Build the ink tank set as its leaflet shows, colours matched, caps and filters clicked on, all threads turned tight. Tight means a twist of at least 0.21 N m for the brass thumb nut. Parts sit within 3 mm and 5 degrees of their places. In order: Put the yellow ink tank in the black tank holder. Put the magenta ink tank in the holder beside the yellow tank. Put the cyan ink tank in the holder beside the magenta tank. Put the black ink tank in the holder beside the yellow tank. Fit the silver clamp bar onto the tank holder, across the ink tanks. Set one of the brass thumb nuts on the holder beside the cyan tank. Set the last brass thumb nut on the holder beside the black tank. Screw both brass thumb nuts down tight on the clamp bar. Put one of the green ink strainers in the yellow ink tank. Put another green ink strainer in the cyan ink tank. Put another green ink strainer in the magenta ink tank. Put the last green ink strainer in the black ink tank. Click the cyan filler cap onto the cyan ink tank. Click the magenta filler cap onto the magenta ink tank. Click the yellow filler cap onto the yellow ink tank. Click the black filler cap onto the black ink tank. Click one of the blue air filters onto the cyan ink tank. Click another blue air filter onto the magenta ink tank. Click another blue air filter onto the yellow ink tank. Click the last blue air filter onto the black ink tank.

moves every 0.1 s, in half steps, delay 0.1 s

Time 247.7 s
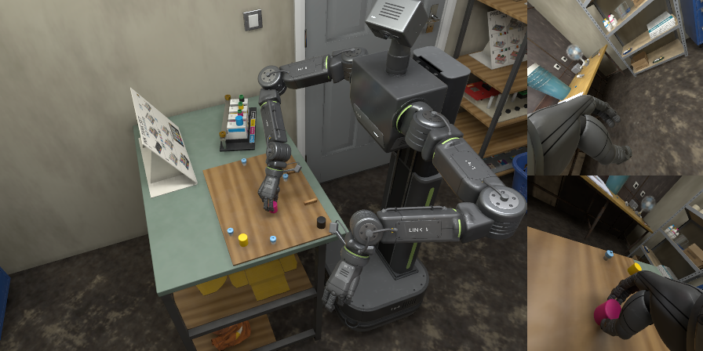C543 R490770496500600500455500411025t513518604i520555605m505555605r491535547l482535543e496695586 L530724376500600500560500580039t513487605i520435606m506435605r491466556l482467550e621677399

R435442578500512500500
R419444599500514500500e513438581
R412448613500516500500t502521494i498490497m500490496e520440587
R412452623500518500500e527440589
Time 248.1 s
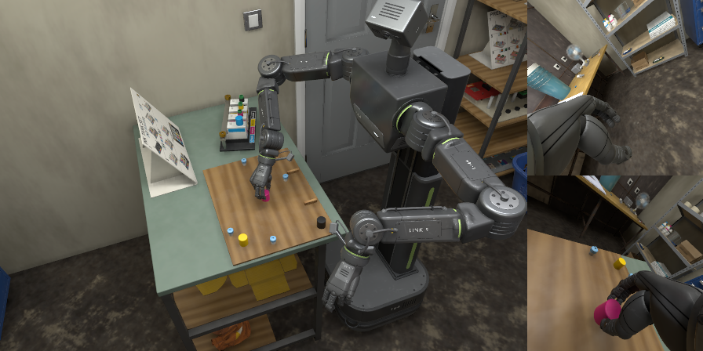C543 R482762505500600500451500413024t513518604i520555605m505555605r492536547l482535543e497688595 L530724376500600500560500580039t513487605i520435606m506435605r491466556l482467550e621677399

R418454630500518500500
R429456637500518500500
R439456642500516500500
R447456646500516500500
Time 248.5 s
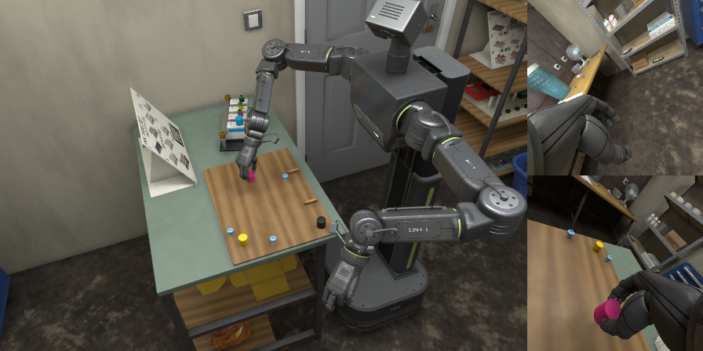C543 R469755524500600499443500418024t513518604i520555605m505555605r492536547l482535543e502680609 L530724376500600500560500580039t513487605i520435606m506435605r491466556l482467550e621677399

R454456648500516500500
R462458651502516499500
R470458652502516499500e577486579
R477458654502516499500e582490577
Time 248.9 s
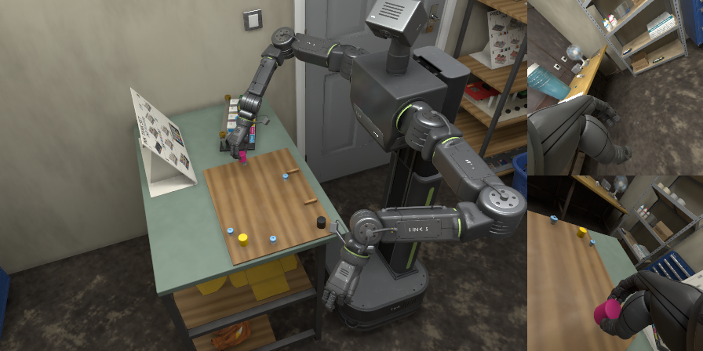C543 R461748547500600499436499423024t513518604i520555605m505555605r492536547l482535543e512676624 L530724376500600500560500580039t513487605i520435606m506435605r491466556l482467550e621677399

R485456653500516500500
R493456654500516500500
R501458655500518500500
R507460655502518499500
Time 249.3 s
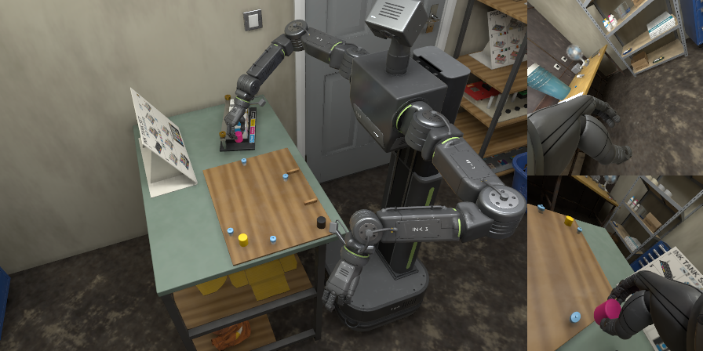C543 R458742570500600499430499429024t513518604i520555605m505555605r492536547l482535543e525675636 L530724376500600500560500580039t513487605i520435606m506435605r491466556l482467550e621677399

R510466656502518499500
R511478657502518499500
R504488658502520499500
R491496655502520499500
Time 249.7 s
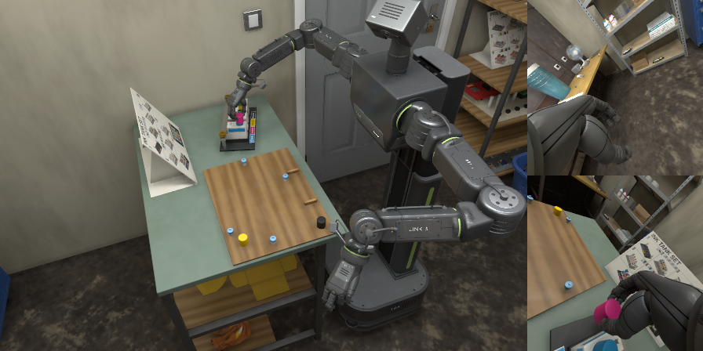C543 R459736594500600499423499436024t513518604i520555605m505555605r492536547l482535543e540678644 L530724377500600500560500580039t513487605i520435606m506435605r491466556l482467550e621677399

R485510638502518499500t500521494
R482528606503514500500
R487536568
hold
